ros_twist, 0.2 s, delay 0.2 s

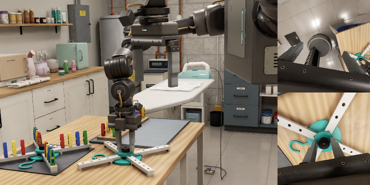R 485 -143 48, 0 0 -100, -93 37 0, 38. L 383 312 355, 0 0 -100, 60 -80 0, 110. Base. Camera 400 1124 469, 2 -98 -17, -100 -2 -3

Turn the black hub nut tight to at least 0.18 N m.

right_twist: {linear: {x: 0.000, y: 0.000, z: 0.003}, angular: {x: 0.00, y: -0.04, z: 1.98}}
right_gripper: {position: 0.038}
left_twist: {linear: {x: 0.000, y: 0.000, z: 0.000}, angular: {x: 0.00, y: 0.00, z: 0.00}}
left_gripper: {position: 0.110}
cmd_vel: {linear: {x: 0.000, y: 0.000}, angular: {z: 0.00}}
